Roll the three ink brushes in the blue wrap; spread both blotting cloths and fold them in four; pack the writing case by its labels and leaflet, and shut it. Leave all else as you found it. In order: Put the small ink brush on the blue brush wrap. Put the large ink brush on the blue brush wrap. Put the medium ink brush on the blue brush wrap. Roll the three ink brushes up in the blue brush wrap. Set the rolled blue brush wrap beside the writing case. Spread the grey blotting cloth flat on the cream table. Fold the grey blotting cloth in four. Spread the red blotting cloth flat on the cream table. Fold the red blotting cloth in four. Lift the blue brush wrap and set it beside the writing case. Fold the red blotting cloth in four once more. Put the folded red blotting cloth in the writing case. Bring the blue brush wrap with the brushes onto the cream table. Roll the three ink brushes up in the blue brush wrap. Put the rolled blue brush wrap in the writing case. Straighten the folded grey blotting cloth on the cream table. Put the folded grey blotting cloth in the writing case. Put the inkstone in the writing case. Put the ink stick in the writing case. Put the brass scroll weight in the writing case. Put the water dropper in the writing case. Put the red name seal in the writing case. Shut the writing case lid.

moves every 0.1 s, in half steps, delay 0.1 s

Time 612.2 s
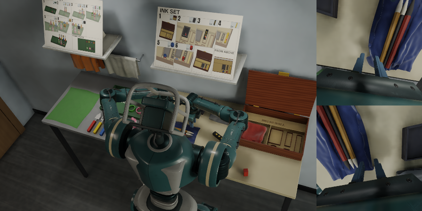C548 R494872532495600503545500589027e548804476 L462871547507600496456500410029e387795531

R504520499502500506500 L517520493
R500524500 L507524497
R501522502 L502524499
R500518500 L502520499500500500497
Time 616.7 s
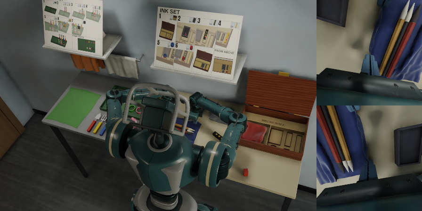C548 R497875538493600505543499590002e546805476 L467875552510599496457501410002e393797532

R496472489509500496500e520478496 L493472488509498496500
R495476487510500494500 L492476486511500496500
R493482483512502493500 L492482484513498495500
R493484481514502492500 L491486482512498493500
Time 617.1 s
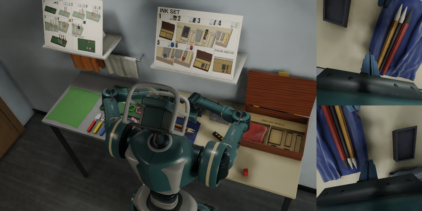C548 R496870536496599512543491590002e550801475 L466869550513599504458509410002e387794531

R492488480515502494500 L492488480512498493500
R492492480515502494500 L489490478515498494500
R489494478514502492500 L489494478517498493500
R489496478516500492500 L489500478517498493500
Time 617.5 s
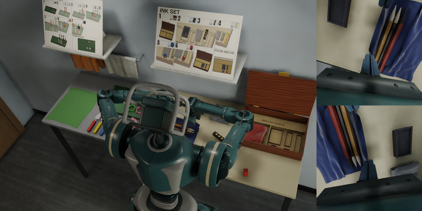C548 R494868531501597523544479587002e553800474 L464867545517597515460521411002e381794529

R489502478518500491500 L489504478518498491500
R491506478520502492500 L491506478520498490500
R491508476520502492500 L489508478520498492500
R491510478518502491500 L489508478519498493500
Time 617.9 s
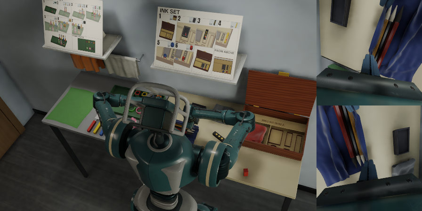C548 R492868527507593536543465583002e554801473 L462868541523593528463535414002e376796527

R491512482518502491500 L490510480519498493500
R492512484518502491500 L492512484518498491500
R493512483516502492500e489508504 L493512483516498492500
R494512485514502492500 L493512483515498494500
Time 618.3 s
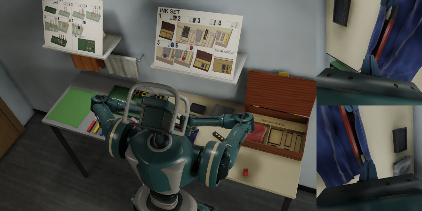C548 R490870523513587547541452577002e552804473 L460870537528587540467548419002e373800524

R494512485515502494500 L494512485515498494500
R495512487513502495500 L496510489513498495500
R496508491509502496500 L496508491509500494500
hold
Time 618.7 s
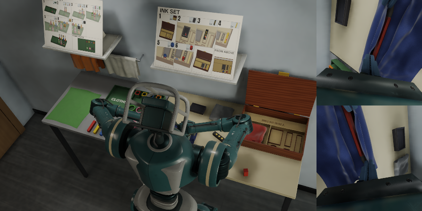C548 R489873520517581556540443572002e550806474 L459872534531582549470557423002e372803523

R499502498502500499500 L500502500502500499500
L500500500
hold
hold
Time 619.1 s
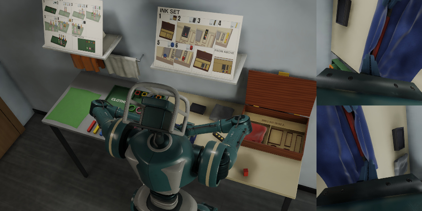C548 R489873520518580557540442571002e550807473 L459872534532581550470558424002e372804522

R502492506494500502500 L500494506494500502500
R504484511487498505500 L504486509490500506500e507476512
R508478514483498507500 L506478515484502508500
R508476514481498507500 L508476514480502510500
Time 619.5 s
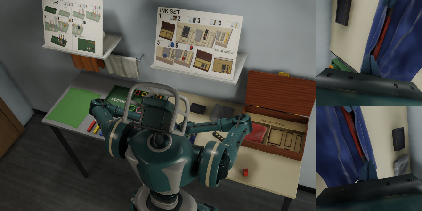C548 R489871521515584552541447574002e552804473 L459870535530584545469554422002e373800524

R505476513480498510500 L508474514480502508500
R505476513482498509500 L507476512481502507500
R507480512484498508500 L504480511483502507500
R506482510485498506500 L504482511486502508500
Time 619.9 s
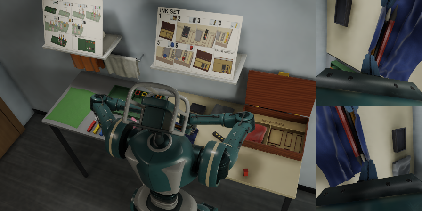C548 R491866524509591541542459581002e554800473 L461865538525591533465540415002e375794526

R504484511487498505500 L504484511488502507500
R504486509487500505500 L504484511487502505500
R504486509487500505500 L504486509487502505500
R504486509487498505500 L506486509487502505500
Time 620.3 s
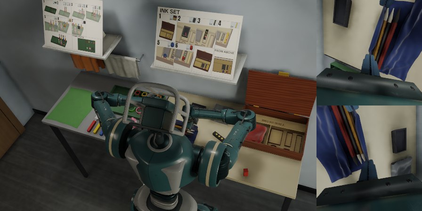C548 R492863526505595531544470585002e555798473 L461862540522595523462530413002e377792528

R504486509490498506500 L505486507490500506500
R502488506491498506500 L503488507491500506500
R502490506493500503500 L502492506493502503500
R501494504494500502500 L501494504
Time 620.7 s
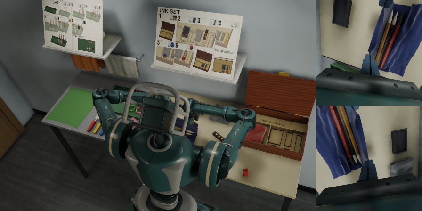C548 R492860527501597524543477587002e555797474 L462860542518597516460522411002e379790529

L501496502498500501500
Re501492502
hold
hold
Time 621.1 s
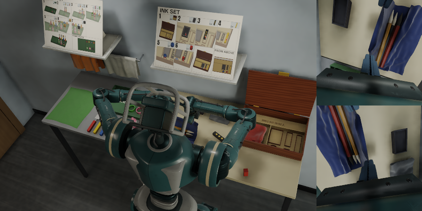C548 R493860528501597523544479587002e555796474 L462859542518597514460520411002e379790529

hold
hold
hold
hold
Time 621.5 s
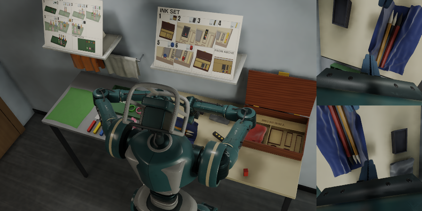C548 R493860528501597523544479588002e555796474 L462859542518597514460521411002e379790529

hold
R498500494504500499500 L496500495504500499500
R495500487507500497500 L494500490507500497500e490496495
R493500481510502494500 L491500482509498496500e487496494
R491500478510502494500 L492500480511498496500e483496494
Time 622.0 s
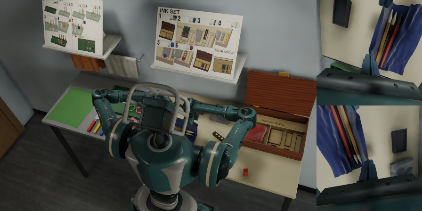C548 R492860526503596527543474586002e555795474 L461859540519596519461525412002e377790528

R489500477512502493500 L489502478513498495500
R489500478513502495500 L489500478512498493500
R489504477513500495500 L488504475512498493500
R491508476511500496500 L490506474513498495500
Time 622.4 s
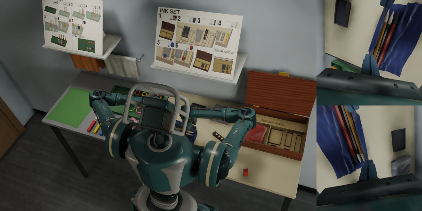C548 R489860521507593536543465583002e555796474 L459859535523593528463535414002e373791526

R488510475510502494500 L490512474511500496500
R488514475510502494500 L489516477511500496500
R488518475510500494500 L489518477510498494500
R491520478511500496500 L489518478510498494500
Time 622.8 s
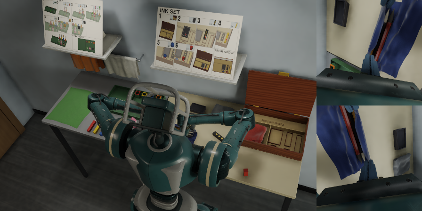C548 R487863516511590543542457580002e553798474 L457862530527590536465543417002e371794524

R492520480511502496500 L490520480511498496500
R493520481511502496500 L491520482511498496500
R493520483510502494500 L493520483509498496500
R494520485509502494500 L492520486509500496500
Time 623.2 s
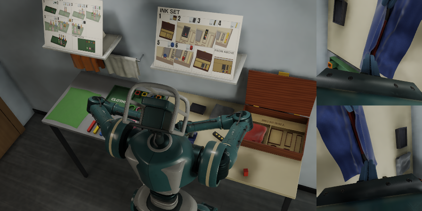C548 R485867512514585550541449575002e550802475 L455866526529586542468551420002e370798523

R493520488507500497500 L493522488509500496500
R494522490507500497500 L494522490507498497500
R497524493507500497500 L496524491506498498500
R498528494506500498500 L498526494506500498500
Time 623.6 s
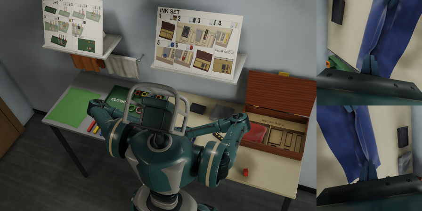C548 R484871510516582555540444572002e548806475 L454871524531583547470556423002e369803521

R498526494504500499500 L499526496506500498500
R499520496504502499500 L499520496
L499512498502500499500
R500504500 L499504498
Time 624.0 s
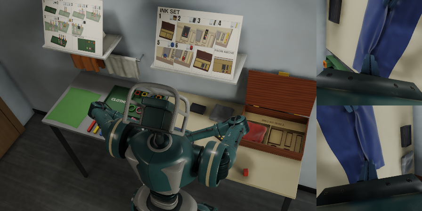C548 R484876509518581557540442571002e546809475 L454875523532581549470558424002e370805521

hold
hold
hold
R500500500500500500510 L500500500500500500510
R502500499500500500506 L500500500500500500506
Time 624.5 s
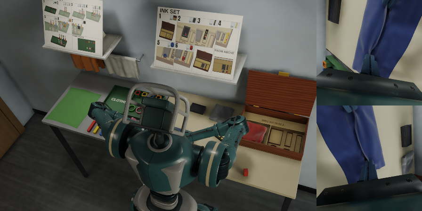C548 R484876509517581557540442571002e546809475 L454875523532581549470558424002e370806521

R502500499500500500508 L500500500500500500507
hold
hold
hold
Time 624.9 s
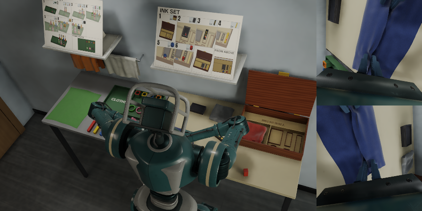C548 R484876509517581557540442571012e547809474 L454875523532581549470558424012e370806521

R500500500500500500504 L500500500500500500504
hold
R499502498
R495500493496498500500e497496503 L498500494496500501500
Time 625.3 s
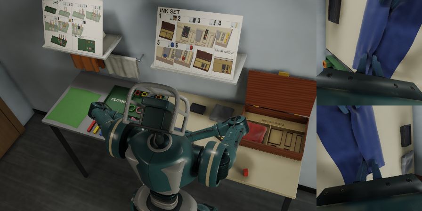C548 R484876509518580557540442571015e547809475 L454875523532581549470558424016e370806521

R492500486492498501503e498492505 L493498488493500505500
R493496481486500503500 L491494482490502506500
R493494477483500505500 L487492477487502510504
R493488477481498505500 L486490480483502511500e501474508
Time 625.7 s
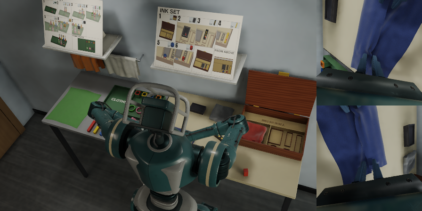C548 R483875506516585551540447575018e547808475 L452874520529585545468553421016e369804521

R496484478479496506504 L485486482480500514503e502472510
R499480481475496508500 L482484488478500515500e498472507
R502478482473496508500 L479482491476500516500
R502482484473498508500 L477482492478500515500
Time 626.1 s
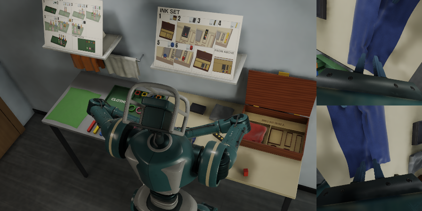C548 R482871501510593534541465584022e550805474 L448871517519594529462535414023e369798522

R502488484475498508503 L478486494478500515500
R503496486477498507500 L478498494480500514500
R503504486477498507500 L479506495479500512503
R503512486478500504500 L479512495481500512500
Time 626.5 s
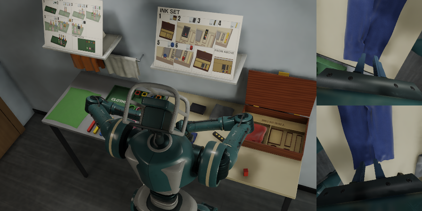C548 R483870498505598520541480589025e553804473 L444869515510598517460520411024e368794522

R504516488480500504500 L480516497483500511500
R503516490483500505500 L482516498485500510500
R502512493487500505500 L487512499488500509500
R500508496
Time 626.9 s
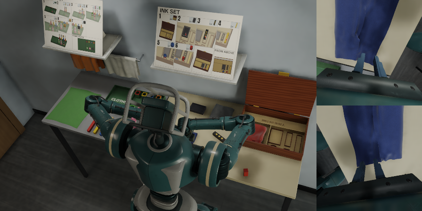C548 R483873496502600506541494591025e554806471 L440872515503600505459506409026e368794522

L497502499
R500500500
hold
R499500498
R492504490500508500500 L495504498
